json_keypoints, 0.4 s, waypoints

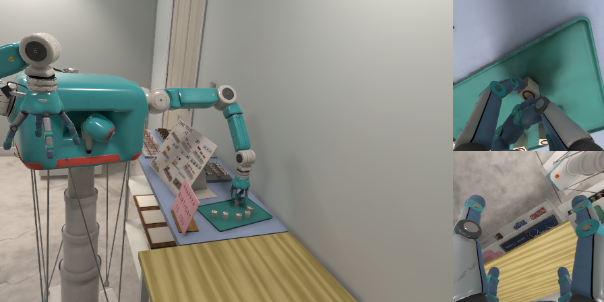R 442 -197 442, 0 0 -100, 0 100 0, 126, tips 0 -73 123, 72 0 123, 0 72 123, -72 0 123. L 253 620 29, 0 0 -100, -28 96 0, 0, tips 0 -24 80, 15 0 125, 0 5 97, -15 0 124. Base. Camera 1288 -327 759, -73 59 -34, 58 80 15
{"right": {"points": [442.1, -197.1, 561.5, 442.0, -270.1, 441.5, 441.9, -124.0, 441.5], "thumb": [0.0, -72.6, 123.2], "index": [72.4, 0.0, 123.3], "middle": [0.0, 72.4, 123.3], "ring": [-72.4, 0.0, 123.3]}, "left": {"points": [253.1, 619.5, 149.3, 250.4, 629.4, 29.3, 256.1, 610.2, 29.3], "thumb": [0.0, -23.9, 79.6], "index": [15.0, 0.0, 124.5], "middle": [0.0, 5.2, 96.8], "ring": [-15.4, 0.0, 124.1]}, "base": [0.0, 0.0, 0.000]}

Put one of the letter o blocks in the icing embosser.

{"right": {"points": [442.2, -197.0, 561.6, 442.0, -270.1, 441.6, 441.9, -124.0, 441.6]}, "left": {"points": [251.2, 622.7, 189.8, 248.2, 632.6, 69.8, 254.0, 613.5, 69.7], "thumb": [0.0, -23.5, 84.3], "index": [1.1, 0.0, 118.0], "middle": [0.0, 12.0, 85.3], "ring": [-0.6, 0.0, 117.1]}}
